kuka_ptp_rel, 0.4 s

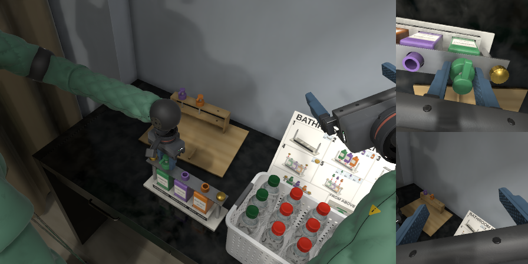R joints 1 36 40 126 -84 78 -55, 582 -510 630, 71 67 -21, 68 -59 43, 110. L joints 42 17 -79 105 44 -95 84, 543 -123 145, 0 1 -100, -6 100 1, 35. Torso joints 909. Base. Camera 129 -574 896, 55 44 -71, 66 -75 5

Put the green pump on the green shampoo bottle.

R: PTP_REL {A1 -0.09, A2 -0.11, A3 0.01, A4 -0.02, A5 -0.02, A6 0.00, A7 -0.15}
L: PTP_REL {A1 7.73, A2 0.61, A3 -8.79, A4 -0.17, A5 5.75, A6 5.98, A7 -39.04}
L: GRIP(24.7)
SET_torso({t1 1.3})
